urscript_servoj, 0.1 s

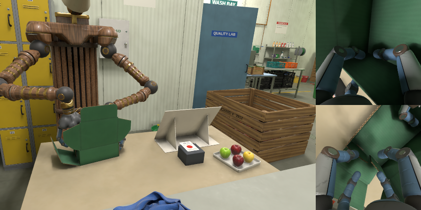R joints 37 65 -90 96 70 -88 53, 666 -84 105, -3 12 -99, 99 10 -2, 74, tips 0 -46 178, 46 0 179, 1 47 178, -45 0 179. L joints 55 57 -117 113 4 -68 136, 695 144 32, 71 -2 -70, -42 -82 -39, 22, tips 0 31 175, 26 1 174, -4 -11 175, -19 0 173. Torso joints 376. Base. Camera 1842 -153 682, -86 42 -29, 42 91 5
servoj([0.6471, 1.1316, -1.5703, 1.6797, 1.2268, -1.5281, 0.9193]) # right
rq_move(159) # right
set_thumb([0.000, -0.046, 0.178]) # right
set_index([0.046, 0.000, 0.179]) # right
set_middle([0.001, 0.047, 0.178]) # right
set_ring([-0.045, 0.000, 0.179]) # right
servoj([0.9574, 0.9954, -2.0390, 1.9708, 0.0740, -1.1916, 2.3670]) # left
rq_move(227) # left
set_thumb([0.000, 0.031, 0.175]) # left
set_index([0.026, 0.001, 0.174]) # left
set_middle([-0.004, -0.011, 0.175]) # left
set_ring([-0.019, 0.000, 0.173]) # left
set_torso([0.376])
set_base([0.000, 0.000, 0.0000])

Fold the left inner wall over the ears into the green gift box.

servoj([0.6478, 1.1321, -1.5656, 1.6849, 1.2270, -1.5340, 0.9216]) # right
set_thumb([0.000, -0.046, 0.179]) # right
set_middle([-0.002, 0.048, 0.180]) # right
set_ring([-0.046, 0.000, 0.179]) # right
servoj([0.9607, 0.9942, -2.0352, 1.9776, 0.0754, -1.1967, 2.3614]) # left
rq_move(247) # left
set_index([0.024, 0.000, 0.172]) # left
set_middle([0.000, -0.002, 0.170]) # left
set_ring([-0.018, 0.000, 0.172]) # left
set_torso([0.373])
set_base([0.000, 0.000, -0.0001])
